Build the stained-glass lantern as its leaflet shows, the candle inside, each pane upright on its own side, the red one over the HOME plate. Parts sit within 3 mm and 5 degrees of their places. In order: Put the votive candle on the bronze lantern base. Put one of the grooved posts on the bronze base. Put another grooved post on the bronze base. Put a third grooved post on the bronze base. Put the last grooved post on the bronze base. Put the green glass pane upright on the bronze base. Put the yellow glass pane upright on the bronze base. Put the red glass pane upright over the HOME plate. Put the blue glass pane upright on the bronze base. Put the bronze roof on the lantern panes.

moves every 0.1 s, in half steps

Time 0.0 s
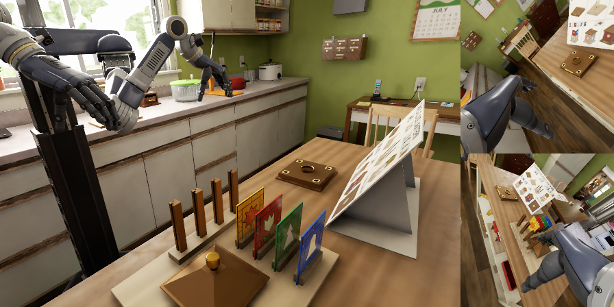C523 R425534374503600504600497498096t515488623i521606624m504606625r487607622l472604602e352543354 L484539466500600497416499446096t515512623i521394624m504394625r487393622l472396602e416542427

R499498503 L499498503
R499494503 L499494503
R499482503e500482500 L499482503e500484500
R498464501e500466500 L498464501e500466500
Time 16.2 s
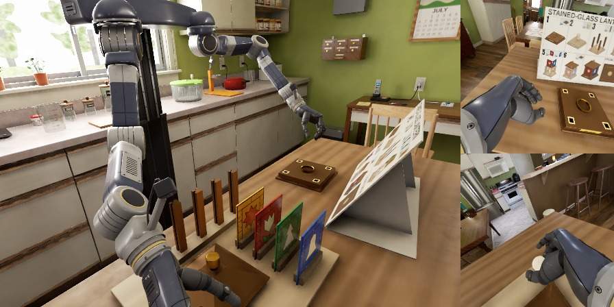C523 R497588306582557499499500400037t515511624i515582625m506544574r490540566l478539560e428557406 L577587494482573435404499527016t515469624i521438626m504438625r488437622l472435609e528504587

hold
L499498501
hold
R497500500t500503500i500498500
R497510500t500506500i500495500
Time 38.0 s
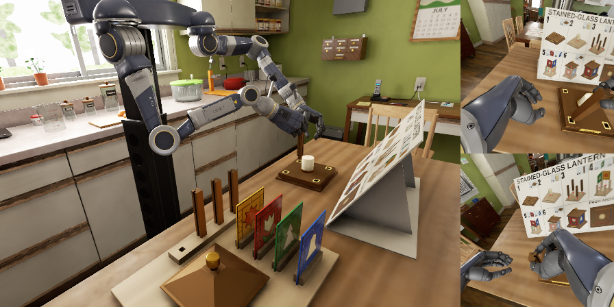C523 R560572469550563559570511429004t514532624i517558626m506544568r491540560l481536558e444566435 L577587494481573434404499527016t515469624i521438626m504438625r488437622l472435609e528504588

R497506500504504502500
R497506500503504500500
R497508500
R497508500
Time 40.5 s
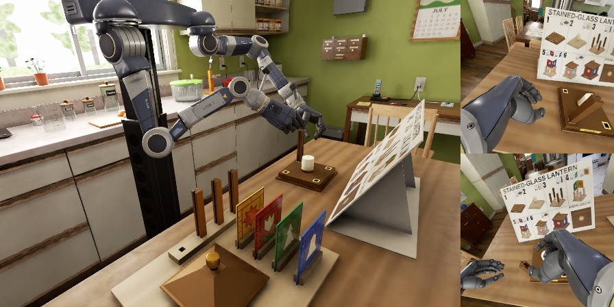C523 R550565459557564552560512421022t515521624i516573626m506544571r490541564l479538559e438568436 L577587494481573434404499527016t515469624i521438626m504438625r488437622l472435609e528504588

R429490427493534504500l500501500
R432494427493536504500r500500501
R432496427494538505500
R432498427494538505500
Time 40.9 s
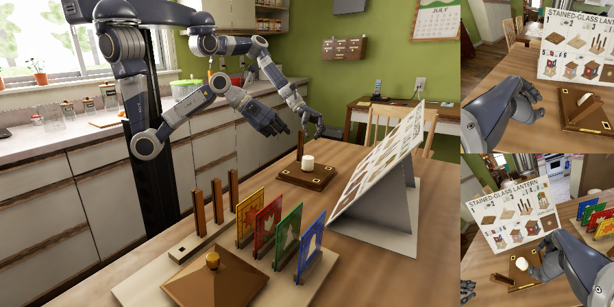C523 R536563442566568533536510407022t515521624i515573626m506544574r490541566l479539559e427571441 L577587494481573434404499527016t515469624i521438626m504438625r488437622l472435609e528504588

R432500427495536507500
R432500427495536507500
R433502426495538507500
R435502427495538507500
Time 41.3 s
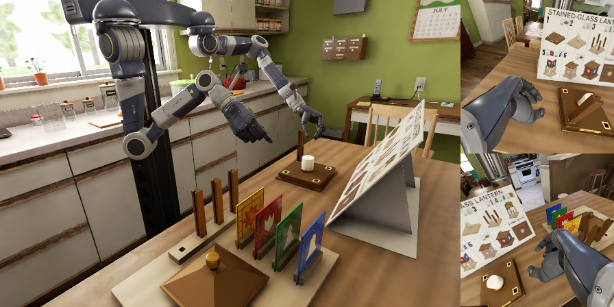C523 R521563426569572512509508401022t515521624i515573626m506544574r490540566l479539559e420572446 L577587494481573434404499527016t515469624i521438626m504438625r488437622l472435609e528504587

R435502427497536508500
R435500424497538508500
R436500426497538508500
R438500424497536508500
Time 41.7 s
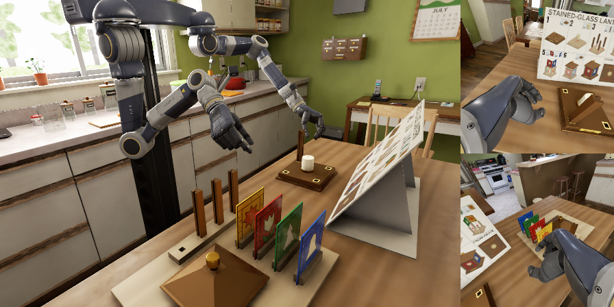C523 R507564409565576491481505402022t515521624i515573626m506544574r490540566l479539559e417572448 L577587494481573434404499527016t515469624i521438626m504438625r488437622l472435609e528504587

R438498424498536510500
R438498424500538508500
R438496424500538508500
R438498424500536508500
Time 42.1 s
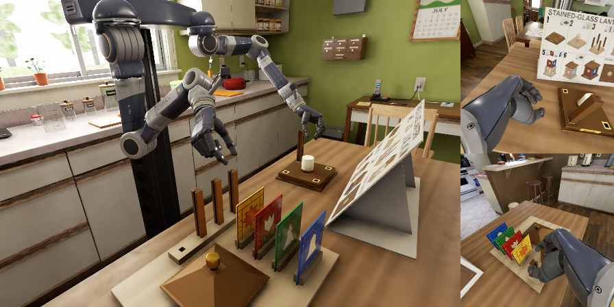C523 R494563392555579474455503411022t515521624i515573626m506544574r490540566l479539559e419572447 L577587494482573434404499527016t515469624i521438626m504438625r488437622l472435609e528504587

R438498424501534507500
R439502426501530507500
R443506430500524506500
R458512447500514503500
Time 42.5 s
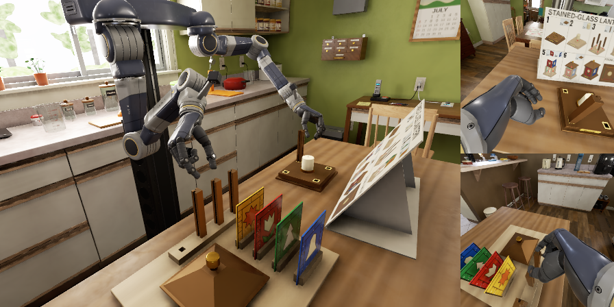C523 R481564376544582464436500423022t515521624i515573626m506544574r490540566l479539559e422571445 L577587494482573434404499527016t515469624i521438626m504438625r488437622l472435609e528504588

R475514469500506500500
R485512486
hold
R497500500
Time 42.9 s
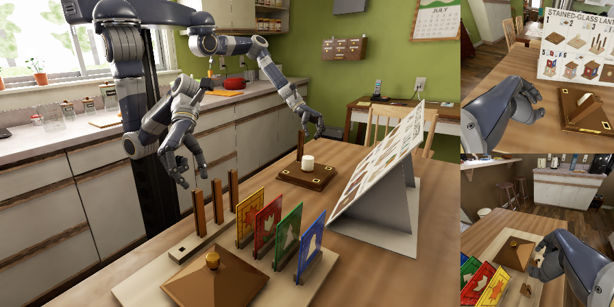C523 R477566371543582463434500425022t515521624i515573626m506544574r490540566l479539559e420572446 L577587494482573434404499527016t515469624i521438626m504438625r488437622l472435609e528504588

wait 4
R499500501
hold
hold
hold
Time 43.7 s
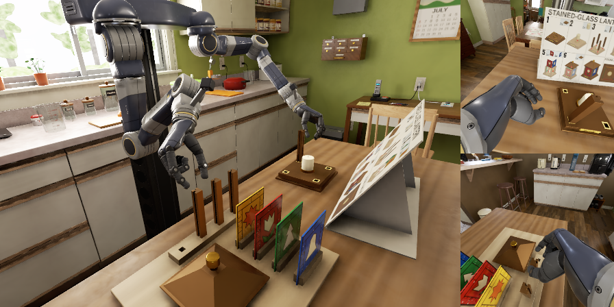C523 R477566372543582463434500425022t515521624i515573626m506544574r490540566l479539559e420572446 L577587494482573434404499527016t515469624i521438626m504438625r488437622l472435609e528504588

R499514499t500504500i500494500
R499528499
R497534497t500504500i500494500
R497534500t500504500i500494499
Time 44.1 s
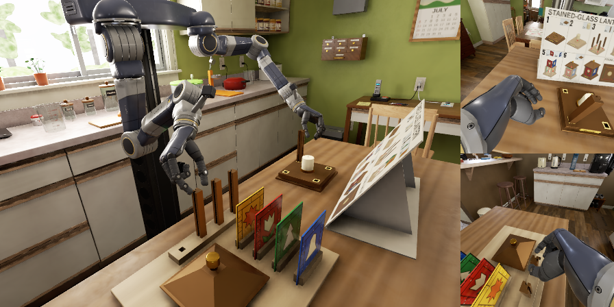C523 R477571371543582463434500425016t515525624i515567626m506544574r490540566l479539559e418572449 L577587494482573434404499527016t515469624i521438626m504438625r488437622l472435609e528504587

R497530500i500494500
R497524500t500503500i500495500
R497514500t500504500i500496500
Ri501494500
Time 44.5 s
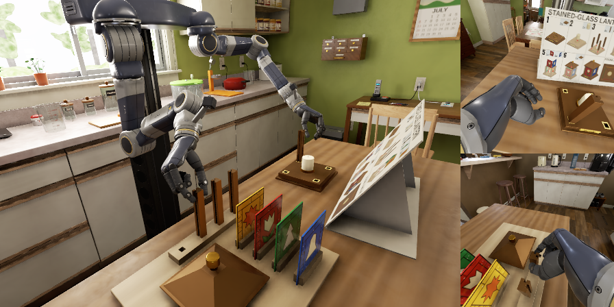C523 R477577371543582463434500425009t515528624i515561626m506544574r490540566l479539559e416572451 L577587494482573434404499527016t515469624i521438626m504438625r488437622l472435609e528504587

Rt500504500
Rt499500500i500499500
Rt501511497i502490496m500500499r500500499l500500499
Rt502521493i503480491m500500497r500500497l500500497
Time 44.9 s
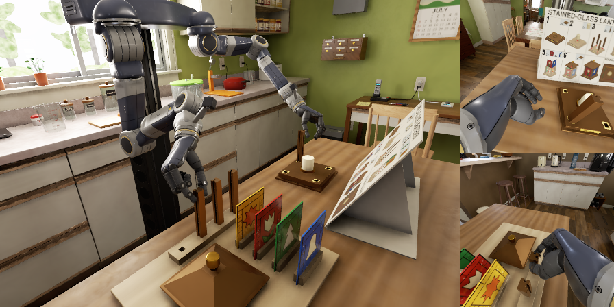C523 R477577371543582463434500425007t515530624i516559626m506544574r490540565l479539559e416572451 L577587494482573434404499527016t515469624i521438626m504438625r488437622l472435609e528504587

Rt503528489i505474487
Ri505475488m500500497r500500497
Rt504528489i505475488m500500497r500500498l502498500
hold
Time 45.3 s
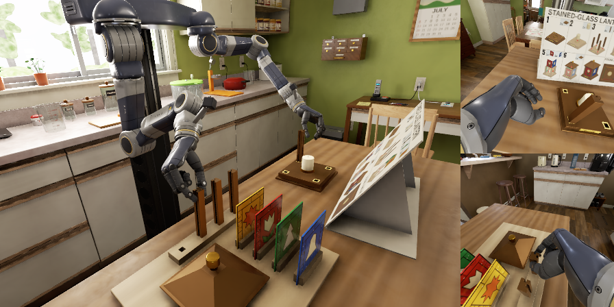C523 R477577371543582463434500425005t515531624i516558625m506544569r491540562l480538557e416572451 L577587494482573434404499527016t515469624i521438626m504438625r488437622l472435609e528504587

Rl502498501
Rl502498502
hold
Rl502499502
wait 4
R497476500
R494454503499498499500
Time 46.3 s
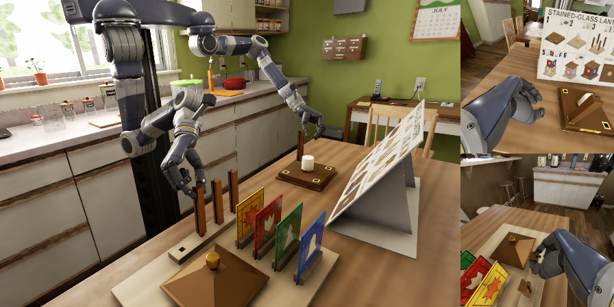C523 R477573371543582462434500425005t515531624i516558625m506544569r491540562l482535559e417572450 L577587494482573434404499527016t515469624i521438626m504438625r488437622l472435609e528504587

R488442516499488499500
R479444530500476500500
R479462540500468500500
R486484545500464500500
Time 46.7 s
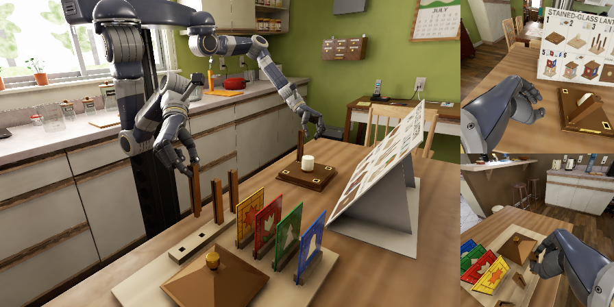C523 R475564379549582471450500414005t515531624i516558625m506544569r491540562l482535559e414571453 L577587494481573434404499527016t515469624i521438626m504438625r488437622l472435609e528504588

R493498544500462500500
R498502540500462500500e469488555
R504504537500462500500e475488550
R509504537500462500500
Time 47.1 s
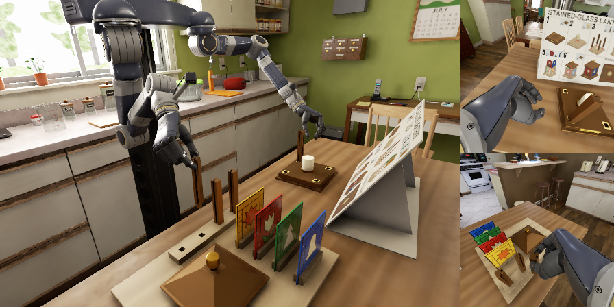C523 R475565388555582486476500403005t515531624i516558625m506544569r491540562l482535559e407569465 L577587494481573434404499527016t515469624i521438626m504438625r488437622l472435609e528504587

R512502537500462500500
R514502536499462499500
R515502535499462499500
R517502533500462500500
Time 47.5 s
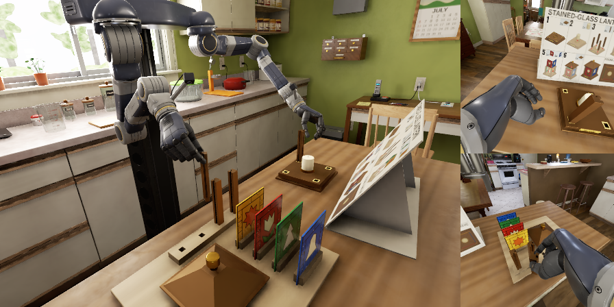C523 R479565397557582502505499400005t515531624i516558625m506544569r491540562l482535559e404567470 L577587494481573434404499527016t515469624i521438626m504438625r488437622l472435609e528504587

R519502534501460499500
R521502532501460499500
R522502531500462500500
R522502531500462500500
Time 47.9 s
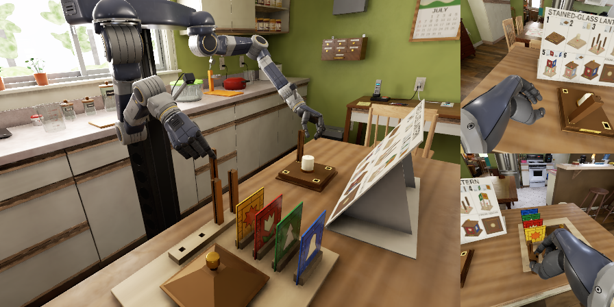C523 R485566404553582519534500406005t515531624i516558625m506544569r491540562l482535559e404567469 L577587494482573434404499527016t515469624i521438626m504438625r488437622l472435609e528504587

R525500531500462500500
R527500530500462500500
R527500530500462500500
R528500528500462500500
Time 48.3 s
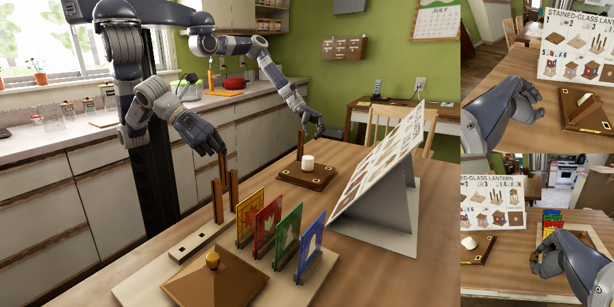C523 R491566412546583533559499420005t515531624i516558625m506544569r491540562l482535559e408569464 L577587494482573434404499527016t515469624i521438626m504438625r488437622l472435609e528504587

R528498528500460500500
R528498528500460500500
R530500527503462500500
R531500526503462500500
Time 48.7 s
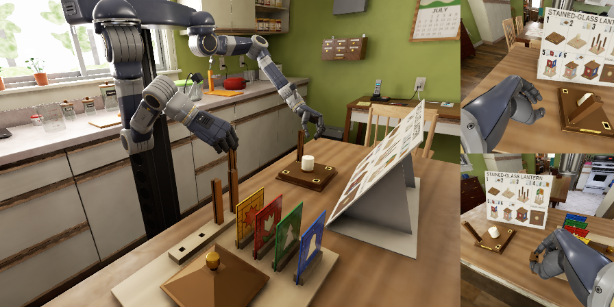C523 R497567418533582546580500441005t515531624i516558625m506544569r491540562l482535559e414571455 L577587494482573434404499527016t515469624i521438626m504438625r488437622l472435609e528504587

R531498526500462500500
R533498527500462500500
R533498527500462500500
R534498526500462500500
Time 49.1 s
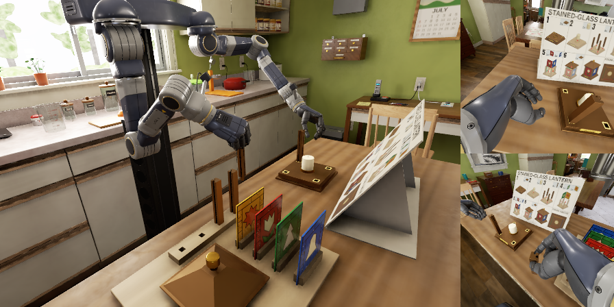C523 R505566425519583553594500466005t515531624i516558625m506544569r491540562l482535559e422571446 L577587494482573434404499527016t515469624i521438626m504438625r488437622l472435609e528504588

R534498526500462500500
R534498526500462500500
R534498526501462499500
R535498525501462499500
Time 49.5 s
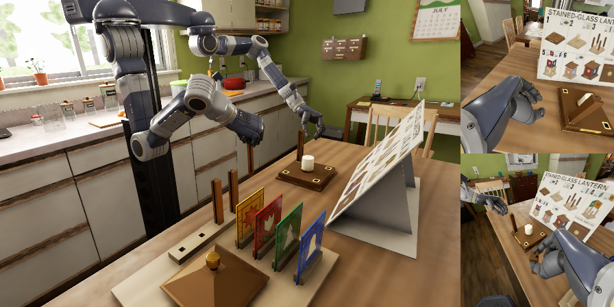C523 R511566430504583556600501492005t515531624i516558625m506544569r491540562l482535559e431570437 L577587494482573434404499527016t515469624i521438626m504438625r488437622l472435609e528504588

R535498525499464499500
R535498525499464499500
R535498525500462500500
R535498525500462500500
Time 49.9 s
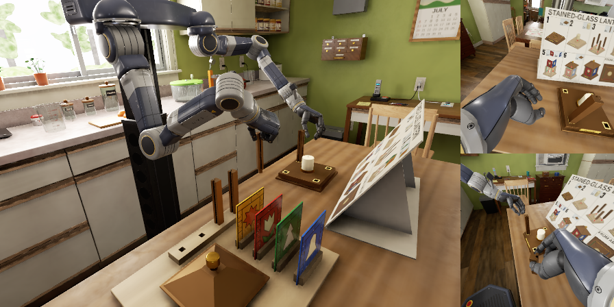C523 R520566436486583554597501524005t515531624i516558625m506544569r491540562l482535559e442565429 L577587494482573434404499527016t515469624i521438626m504438625r488437622l472435609e528504588

R537500526500462500500
R537500526501462499500
R535500525501462499500
R537500523500464500500
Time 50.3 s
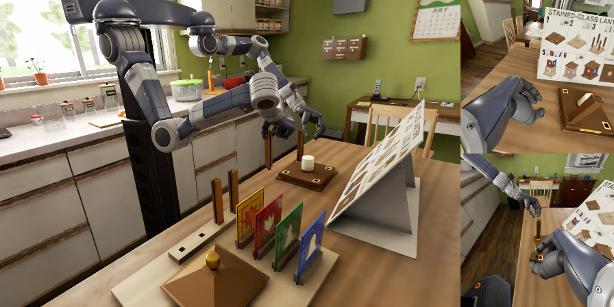C523 R528567441470582548586501551005t515531624i516558625m506544569r491540562l482535559e454558424 L577587494482573434404499527016t515469624i521438626m504438625r488437622l472435609e528504588

R537500523499464499500
R538500525499462499500
R547506528500464500500
R551510530500468500500
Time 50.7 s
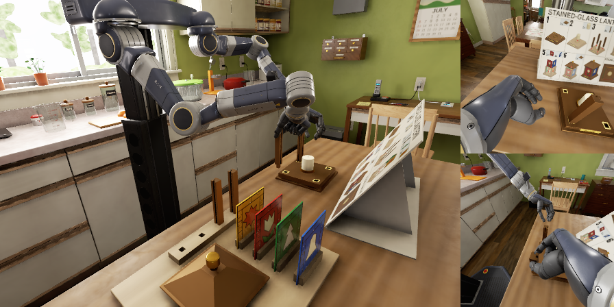C523 R538568446458582538568501573005t515531624i516558625m506544569r491540562l482535559e469546422 L577587494482573434404499527016t515469624i521438626m504438625r488437622l472435609e528504588

R540516523500478500500
R526518514500490497500
R511514506500498497500
R501504501
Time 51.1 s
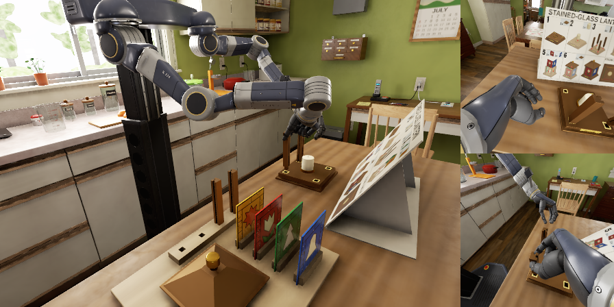C523 R544572449455582535562501578005t515531624i516558625m506544569r491540562l482535559e477537424 L577587494481573434404499527016t515469624i521438626m504438625r488437622l472435609e528504588

R497500500500500500500
hold
hold
hold
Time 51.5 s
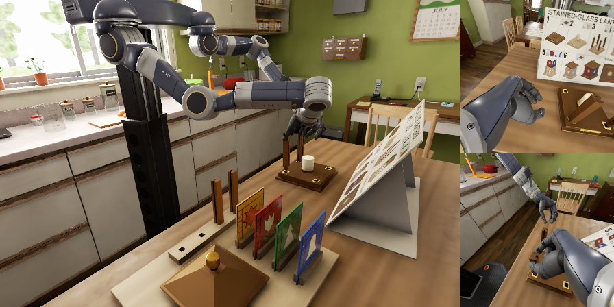C523 R544572449455582535562501578005t515531624i516558625m506544569r491540562l482535559e477536424 L577587494481573434404499527016t515469624i521438626m504438625r488437622l472435609e528504588

hold
hold
R495498497
R493498498
hold
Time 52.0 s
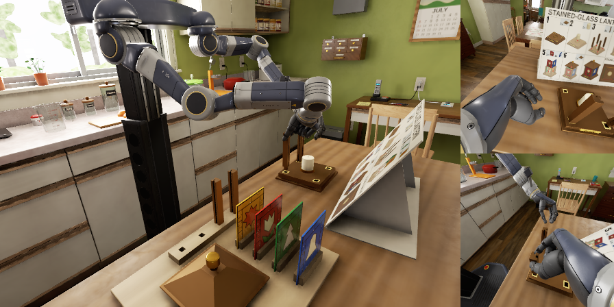C523 R543572449455582535562501578005t515531624i516558625m506544569r491540562l482535559e477537424 L577587494482573434404499527016t515469624i521438626m504438625r488437622l472435609e528504588

hold
hold
R497498500
R497500500499504501500
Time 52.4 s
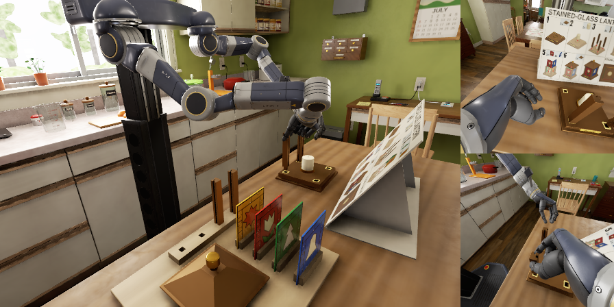C523 R543572449455582535562501578005t515531624i516558625m506544569r491540562l482535559e477537424 L577587494481573434404499527016t515469624i521438626m504438625r488437622l472435609e528504588

R499502501497506503500
R499504501
R499504501499502501500
R497506500
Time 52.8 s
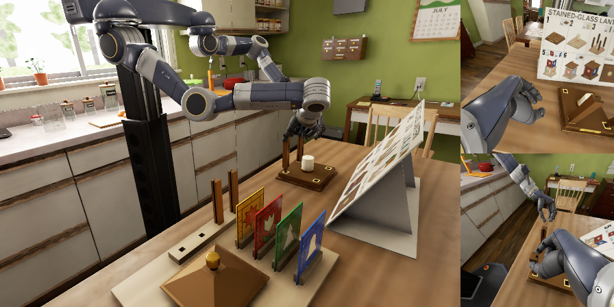C523 R544573450455582535565503576005t515531624i516558625m506544569r491540562l482535559e477537424 L577587494481573434404499527016t515469624i521438626m504438625r488437622l472435609e528504588

R496510498
R496510498
R497508500
R497508500
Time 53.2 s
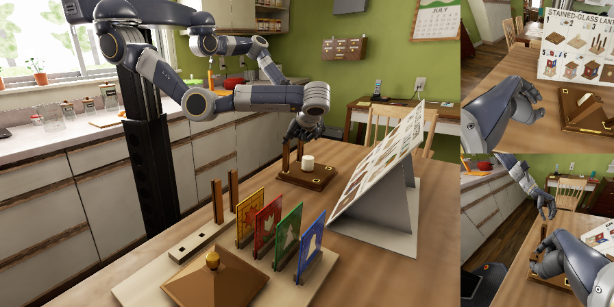C523 R544575450455582535565503576005t515531624i516558625m506544569r491540562l482535559e477538424 L577587494481573434404499527016t515469624i521438626m504438625r488437622l472435609e528504588

R497508500499502499500
R496508498
R496506498500500500500
hold
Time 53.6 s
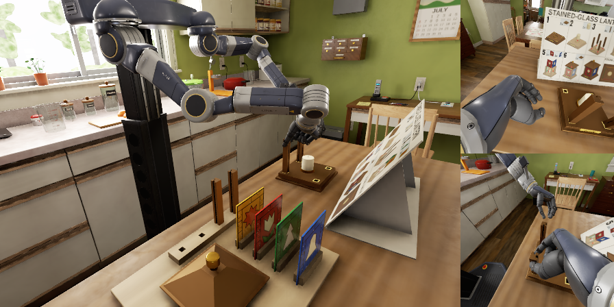C523 R544577449455582535565504576005t515531624i516558625m506544569r491540562l482535559e477538425 L577587494481573434404499527016t515469624i521438626m504438625r488437622l472435609e528504588

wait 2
Rt502514496i502487495l500500501
Rt499500500i500499500l500501500
R496496501t500499500i500501500l501500500
R496492501t500497500i500502500l501500500
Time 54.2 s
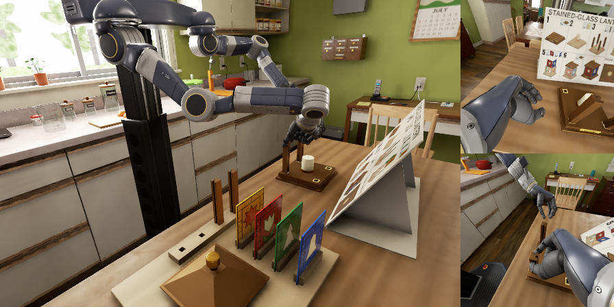C523 R544577450455582535565504576008t514529624i516559625m506544569r491541562l481536559e477538425 L577587494481573434404499527016t515469624i521438626m504438625r488437622l472435609e528504588

R496474498t501497500i500503500
R497456494t500493500i499509500m500500501r500500501l500501500
R504448480500504500500t500492500i499512500m500500502r500500502l499501500
R509450462501508501500t500495500m500499503
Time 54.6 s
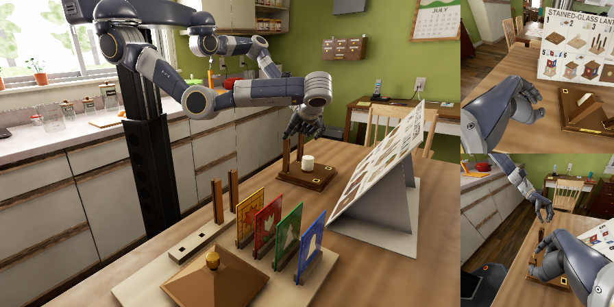C523 R545568447456582536567504574020t515522624i515569625m506544570r491540563l480536559e477536423 L577587494482573434404499527016t515469624i521438626m504438625r488437622l472435609e528504588

R512468438505520503500m500499503r499500502l499501500
R510486421507532505500m500500502r499500502
R500498416507536505500m500500502l500501500
R490500420505536503500r500500502l500501500e468514461
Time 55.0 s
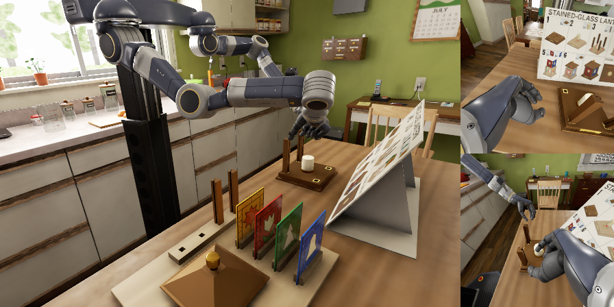C523 R547565431463579549582503557022t515521624i515572625m507543573r490540565l479537559e476534417 L577587494481573434404499527016t515469624i521438626m504438625r488437622l472435609e528504588

R480502424508538503500l500501500
R473500425508538503500l500501500
R466500429507536502500l500501500
R458498433507536502500l500501500
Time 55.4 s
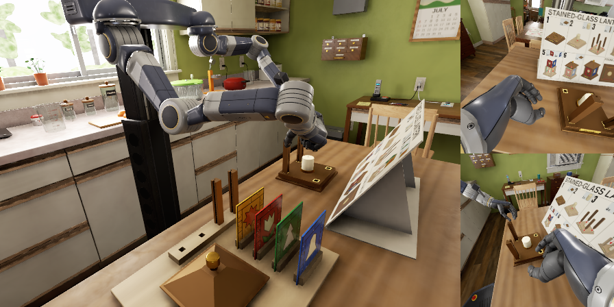C523 R542565415477575562595502532022t515521624i515572625m507543574r490540566l479538559e465541411 L577587494482573434404499527016t515469624i521438626m504438625r488437622l472435609e528504588

R450498438510538502500
R444498440510538502500
R442496444508536500500
R438496448508536500500
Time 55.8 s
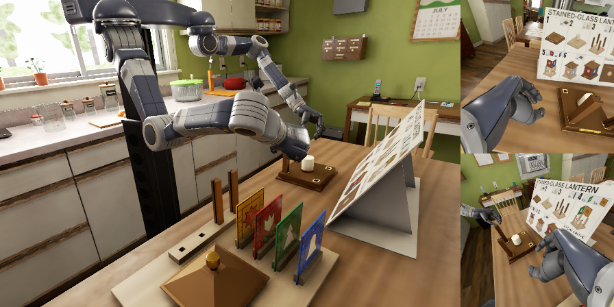C523 R531565403496571571600501504022t515521624i515572625m507543574r490540566l479539559e452552411 L577587494481573434404499527016t515469624i521438626m504438625r488437622l472435609e528504588

R435496454508536500500
R434496457509536498500
R431496459509536498500
R428496462509536498500
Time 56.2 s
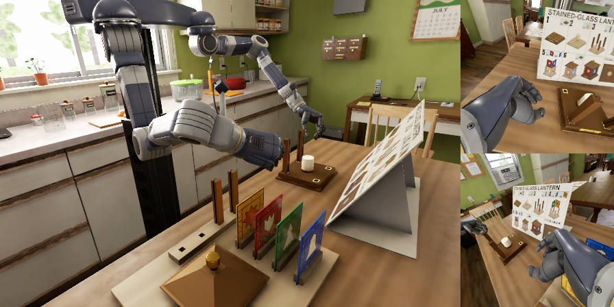C523 R517564393518566573597500476022t515521624i515572625m507543574r490540566l479539559e441560417 L577587494481573434404499527016t515469624i521438626m504438625r488437622l472435609e528504588

R428496465509536498500
R427496466509536498500
R425498470507536496500
R425500473506536495500
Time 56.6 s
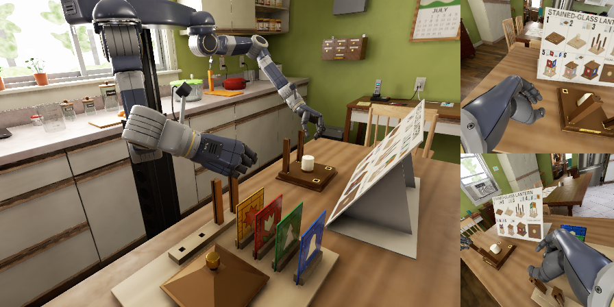C523 R502563386540561568586500449022t515521624i515572625m507543574r490540566l479539559e432566425 L577587494482573434404499527016t515469624i521438626m504438625r488437622l472435609e528504588

R421504474506534495500
R421508474506528495500
R440516481506518497500
R464520490503508500500
